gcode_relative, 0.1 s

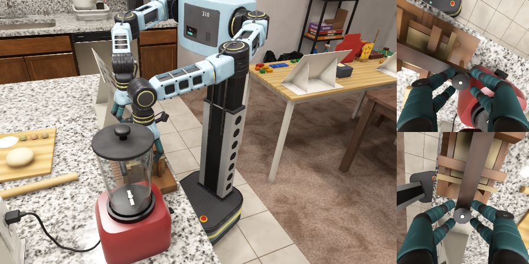R 529 43 163, -1 0 -100, 99 -14 -1, 27, tips 19 -21 131, 19 22 131, -19 21 131, -19 -22 131. L 618 260 164, -1 0 -100, -3 100 0, 27, tips 19 22 131, 19 -22 131, -19 -22 131, -19 21 131. Base. Camera 1023 826 729, -62 -55 -56, -69 73 5

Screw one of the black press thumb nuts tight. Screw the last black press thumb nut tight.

T1 G91 G1 X0.0 Y0.0 Z0.0 A-0.2 B0.1 C7.1 S19.3
T1 M100 (thumb) 0.0 2.5 0.0
T1 M100 (index) 0.0 -2.9 0.0
T1 M100 (middle) 0.0 -2.6 0.0
T1 M100 (ring) 0.0 4.4 0.5
T2 G91 G1 X0.0 Y0.0 Z0.0 A0.2 B0.2 C6.6 S19.6
T2 M100 (thumb) 0.0 -2.5 0.0
T2 M100 (index) 0.0 2.5 0.0
T2 M100 (middle) 0.0 2.4 0.0
T2 M100 (ring) 0.0 -2.5 0.0
